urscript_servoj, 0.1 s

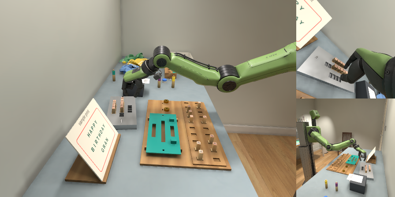R joints 52 31 59 -72 6, 666 -526 109, -2 -27 -96, 87 -48 11, 11, tips 15 29 124, 15 65 125, 7 44 71, -10 41 65. Torso joints 616. Base. Camera 927 273 482, -36 -83 -42, -92 38 3
servoj([0.8989, 0.5463, 1.0293, -1.2647, 0.1116])
rq_move(227)
set_thumb([0.015, 0.029, 0.124])
set_index([0.015, 0.065, 0.125])
set_middle([0.007, 0.044, 0.071])
set_ring([-0.010, 0.041, 0.065])
set_torso([0.616])
set_base([0.000, 0.000, 0.0000])

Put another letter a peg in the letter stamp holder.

servoj([0.7743, 0.5859, 1.2775, -1.4668, 0.2603])
set_middle([0.006, 0.043, 0.073])
set_base([0.000, 0.000, 0.0001])
